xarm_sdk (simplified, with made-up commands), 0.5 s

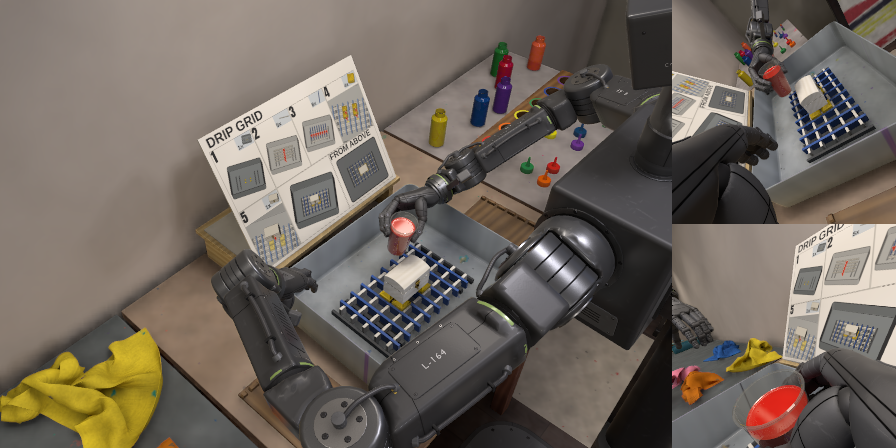R 437 23 153, -39 79 -48, 85 50 14, 40, tips 12 12 104, 18 64 105, 3 65 105, -11 64 102, -23 74 92. L 415 334 202, 0 0 -100, -26 97 0, 81, tips 12 21 98, 18 -99 98, 3 -99 99, -10 -100 96, -24 -97 79. Base. Camera -100 756 1060, 50 -51 -70, -71 -70 0
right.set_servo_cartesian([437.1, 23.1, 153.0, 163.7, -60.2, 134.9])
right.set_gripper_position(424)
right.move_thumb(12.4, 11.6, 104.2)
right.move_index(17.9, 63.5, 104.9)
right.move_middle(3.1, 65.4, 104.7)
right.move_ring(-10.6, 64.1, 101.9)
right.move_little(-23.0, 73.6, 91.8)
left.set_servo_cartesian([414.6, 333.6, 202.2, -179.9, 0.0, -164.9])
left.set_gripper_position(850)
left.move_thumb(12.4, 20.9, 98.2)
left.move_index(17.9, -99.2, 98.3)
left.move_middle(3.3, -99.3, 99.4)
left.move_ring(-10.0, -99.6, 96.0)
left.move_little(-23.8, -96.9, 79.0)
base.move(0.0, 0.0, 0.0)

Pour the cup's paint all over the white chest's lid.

right.set_servo_cartesian([440.1, 24.0, 144.1, 160.7, -51.3, 136.8])
right.set_gripper_position(266)
right.move_thumb(12.5, 23.3, 102.6)
right.move_index(17.8, 58.0, 104.1)
right.move_middle(3.3, 62.9, 104.1)
right.move_ring(-10.2, 62.2, 102.3)
left.set_servo_cartesian([414.5, 333.2, 202.3, -179.9, 0.0, -164.9])
left.move_thumb(12.3, 21.0, 98.2)
left.move_index(17.9, -99.2, 98.2)
left.move_middle(3.4, -98.9, 99.4)
left.move_ring(-10.0, -99.5, 96.2)
left.move_little(-23.8, -96.5, 78.6)
base.move(0.1, 0.0, 0.0)
